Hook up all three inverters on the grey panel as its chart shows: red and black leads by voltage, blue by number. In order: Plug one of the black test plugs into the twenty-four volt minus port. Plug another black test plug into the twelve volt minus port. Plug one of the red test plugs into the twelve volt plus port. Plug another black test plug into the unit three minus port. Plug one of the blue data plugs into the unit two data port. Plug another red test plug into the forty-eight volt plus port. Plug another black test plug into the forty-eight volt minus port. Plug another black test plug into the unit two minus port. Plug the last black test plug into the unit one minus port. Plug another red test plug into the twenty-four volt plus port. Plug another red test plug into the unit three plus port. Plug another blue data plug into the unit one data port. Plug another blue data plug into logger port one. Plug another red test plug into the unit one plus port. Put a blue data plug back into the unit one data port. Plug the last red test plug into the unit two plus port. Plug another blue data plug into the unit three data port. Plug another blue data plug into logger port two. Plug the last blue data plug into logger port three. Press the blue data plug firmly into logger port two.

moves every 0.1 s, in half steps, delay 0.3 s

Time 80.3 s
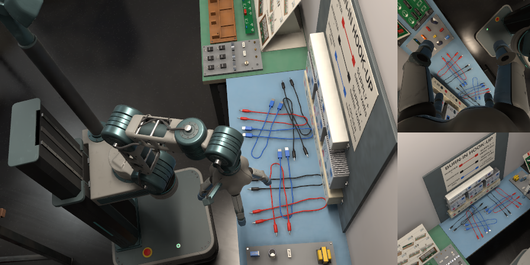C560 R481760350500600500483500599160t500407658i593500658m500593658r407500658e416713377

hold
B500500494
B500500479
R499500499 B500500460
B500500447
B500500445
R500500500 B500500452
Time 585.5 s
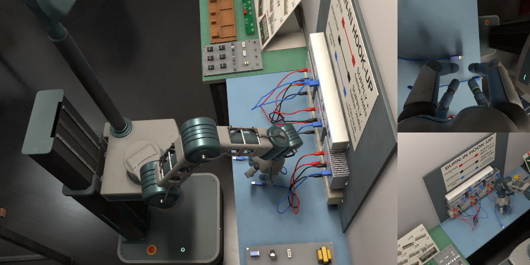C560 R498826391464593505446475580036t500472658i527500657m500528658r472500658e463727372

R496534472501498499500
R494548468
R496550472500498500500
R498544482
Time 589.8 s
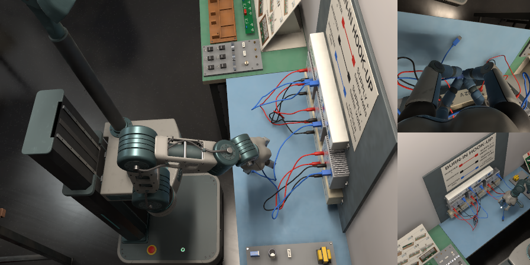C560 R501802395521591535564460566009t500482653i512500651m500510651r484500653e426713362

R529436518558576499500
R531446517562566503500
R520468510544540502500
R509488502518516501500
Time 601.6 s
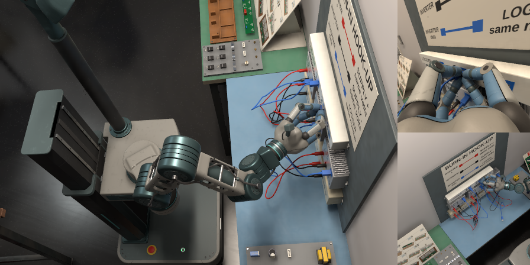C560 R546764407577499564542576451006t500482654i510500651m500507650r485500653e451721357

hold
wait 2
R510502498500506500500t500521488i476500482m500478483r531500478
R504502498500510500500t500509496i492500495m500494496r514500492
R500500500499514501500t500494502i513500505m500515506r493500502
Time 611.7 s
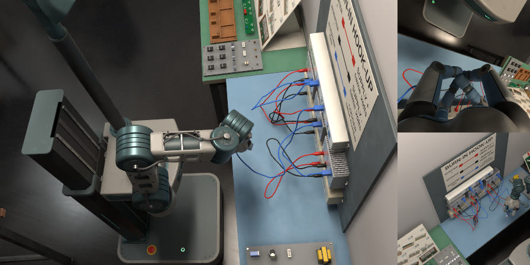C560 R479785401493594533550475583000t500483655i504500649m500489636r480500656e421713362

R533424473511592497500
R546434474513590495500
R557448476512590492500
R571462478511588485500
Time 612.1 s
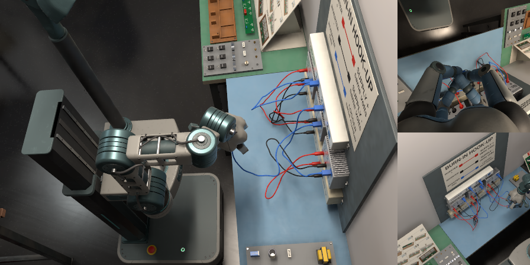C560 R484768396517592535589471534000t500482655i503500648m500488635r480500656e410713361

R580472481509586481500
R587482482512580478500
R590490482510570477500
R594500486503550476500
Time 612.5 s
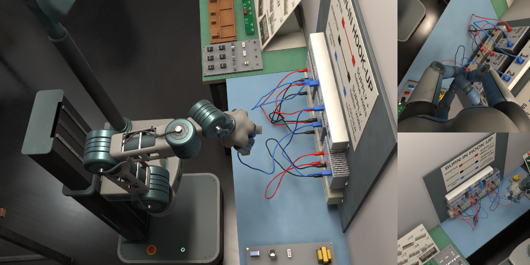C560 R499759391543587524589463473000t500482655i503500648m500488635r480500656e403715362

R600510494498534479500
R603518499494522483500
R601522502494516486500
R588520502499516486500
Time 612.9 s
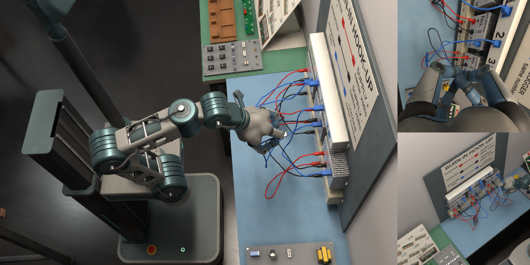C560 R519758388562578508566454441000t500482655i503500648m500488635r480500656e409716365

R569514501505516486500
R545508501508514488500
R527506500508510491500i480500483m500502504r540499470
R513504501
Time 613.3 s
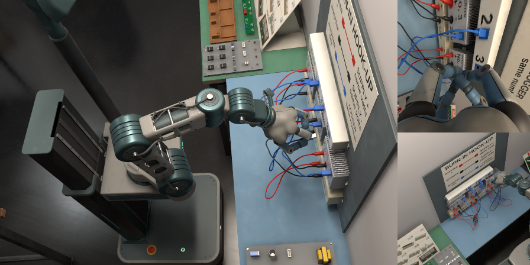C560 R538762388569572501554449433000t500482655i503500648m500487635r480500656e423714371

Rt500521487i485500488m500507508r535499477
Rt500517490i490500493m500511511r529499482
Rr529499482
Rt500518490i490500492r529499482
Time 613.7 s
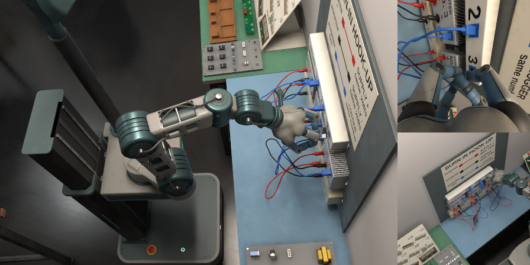C560 R541763388572570500549450429000t500482655i503500648m500487635r480500656e425713372

Rr529499482
Rr529499482
Rr529498482
Rr529498482
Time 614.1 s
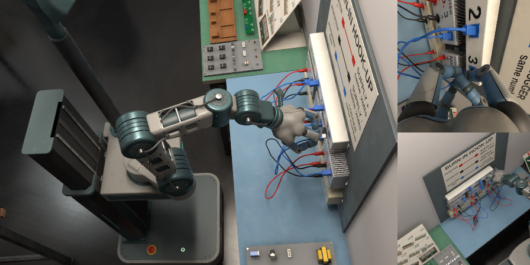C560 R541763388572569500549449429000t500482655i503500649m500488635r480500656e425713372

R500498500496498507500r529498482
R503492503491496519500r529498482
R507490504490494529500r529498482
R510490504493494534500t500520488i487500490m500509509r531498480
R511492499497496530500t500523486i484500486m500506506r535498476
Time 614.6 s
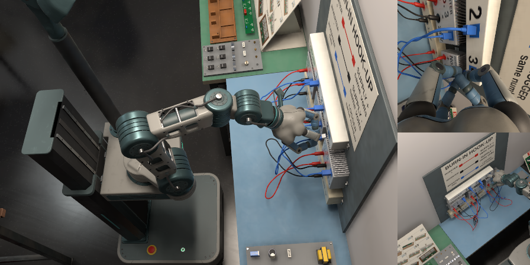C560 R541762388569572499551450430000t500482655i503500649m500488635r480500656e427713373

R510494498498498520500t500525484i480500483m500503504r539498472
R508496500499500510500i481500484m500503505r538498473
R507498501t500519489i488500491m500510510r531498481
R507500501t501518490i490500492m500511511r529498482
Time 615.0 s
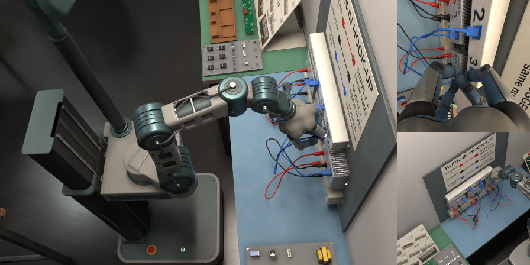C560 R543761388553585499564459434000t500482655i503500648m500488635r480500656e439713378

R506500500r529498482
R506498500r529497482
R506496500r529497482
R506496500t501520488i488500490m500509509r531497480
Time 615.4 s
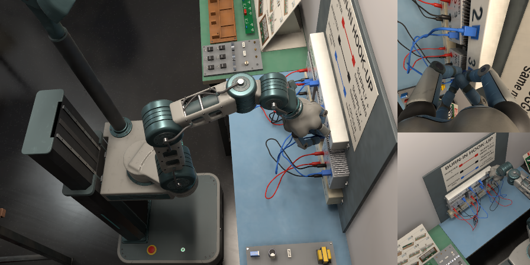C560 R544761389550586498565461434000t500482655i503500649m500488635r480500656e441713379

Rt501523486i484500487m500506507r535497476
Rt501526484i481500483m500503504r538497472
Rt501526483i479500481m500501503r540497470
Rt501526483r540497470
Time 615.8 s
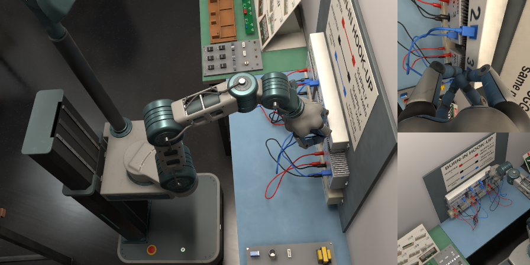C560 R544760389550587498565461434000t500482655i503500649m500488635r480500656e442713379

R504500501t501526483i480500482m500502504r540497470
R507498501t501526483r539497470
Rt501526483r539497471
R508498500t501526483r539497471
R510500501t501526483r539497471
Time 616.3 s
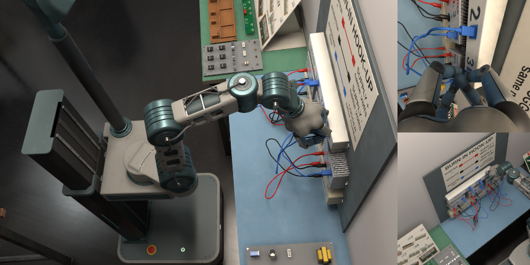C560 R545760389550587498565461434000t500482655i502500648m500487634r481500656e442713379

R510500501t501526483r539497471
R510498501t501526483r539497471
R511500499t501526483r539497471
R511500499t501526483r539497471
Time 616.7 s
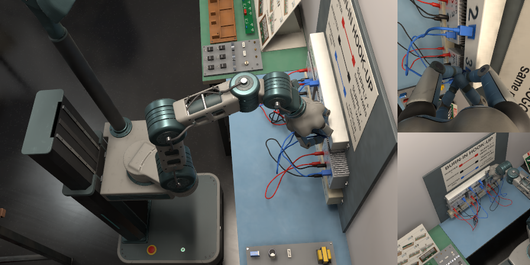C560 R545760389550587498565461434000t500482655i502500648m500487634r481500656e443713379

R513500501t501526483r539497471
R516500501t501526483r539496471
Rt501526483r539496471
Rt501526483r539496471
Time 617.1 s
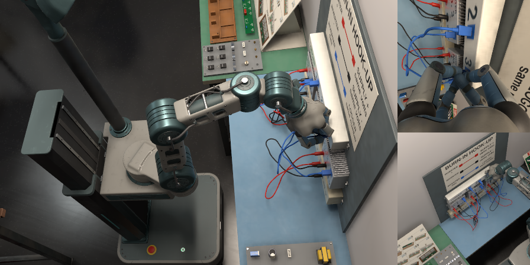C560 R546760389549587498565462434000t500482655i502500648m500487634r481500656e444713380

Rt501526483r539496471
Rt501526483r539496471
Rt501526483r539496471
Rt501526483i481500483r539496471
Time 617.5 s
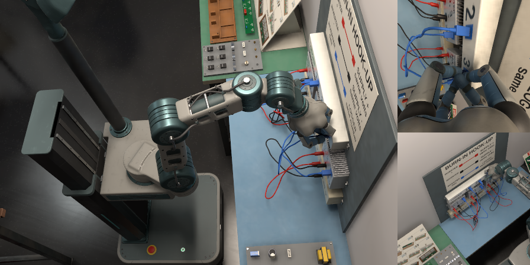C560 R547760389550587498565461434000t500482655i502500648m500486634r481500656e444713380

Rt501526483r539496471
Rt501526483r539496471
R506500500501500496500t501514493i490500492m500502503r522497488
R501500499501500490500t500501500i501500500m500501500r499500500
R497500500501498482500t500498500i502500500m500502501r498500500
R496500499500498476500t500496500i504500501m500504502r496500500
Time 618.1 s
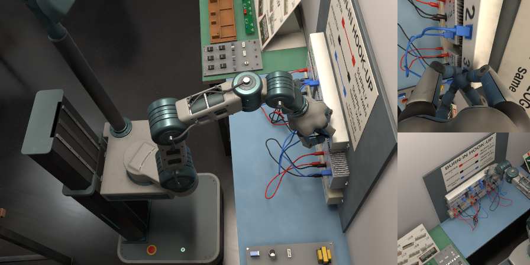C560 R547760389550587498565461434000t500482655i502500648m500486634r481500656e444713380

R493500499502498472500t500500499i500500499m500502501r500500499
R490498499503498467500t500498500i504500501m500506504r499500500
R482492499502498472500t500492501i515500505m500524515r494500501
R472482498502500480500t500489502i519500507m500531519r491500501
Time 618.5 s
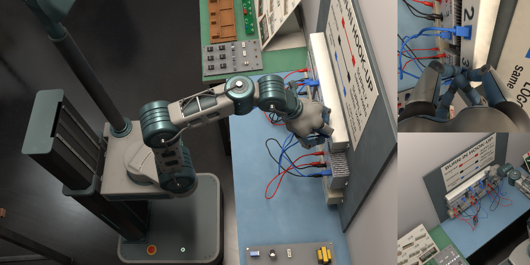C560 R547759389559581499561455435000t500479656i505500649m500487634r477500657e438713377

R470478500501500490500i517500506m500532519r495500501
R476478500t500499501i511500504m500523511
R475472501i507500502m500514506
R463460499m500508503
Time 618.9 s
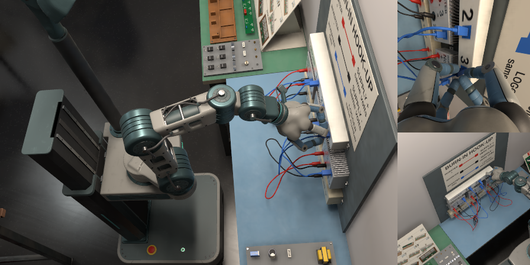C560 R544757389573568500551445434014t500471656i517500653m500504645r472500657e426713373

R446452494
R432452489503500500500e451518471
R419458485504502501500e445524466
R410464480504502501500m500501500e445534466
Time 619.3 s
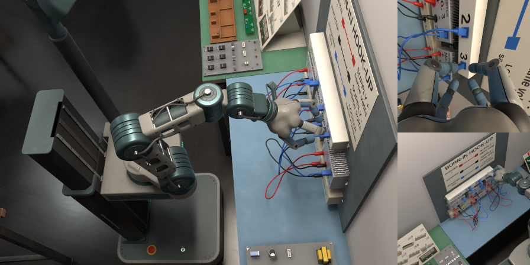C560 R536750388574567500551444434038t500470657i528500657m500527657r470500657e417715370

R409468482504502501500e452542472
R414474481
R430478485503504503500
R450488492
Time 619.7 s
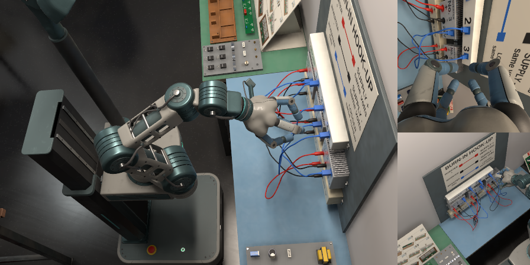C560 R519741385575566502550445433039t500470657i529500657m500529657r471500657e405722363

R471494496
hold
hold
R500500500
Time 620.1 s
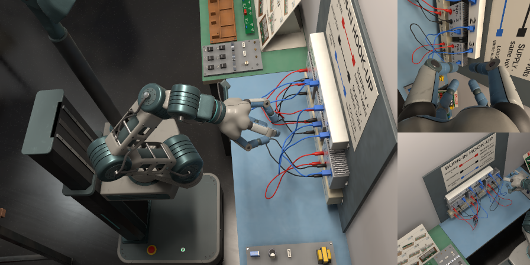C560 R505737383575566502549447431040t500470657i529500657m500529657r471500657e400730367

R500498500500500500500
hold
hold
hold
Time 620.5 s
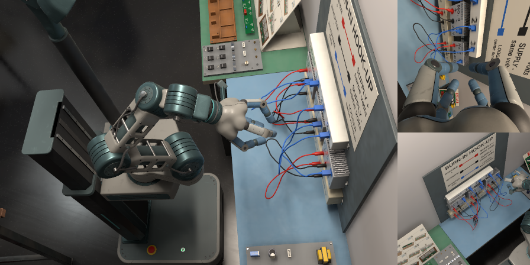C560 R505737382574567502549447431040t500470657i529500657m500529657r471500657e400730368

hold
R506506511501500496500
R514514523501500490500t500501500r501500500
R526524546501500484500t500504499i495500499m500495499r506500498
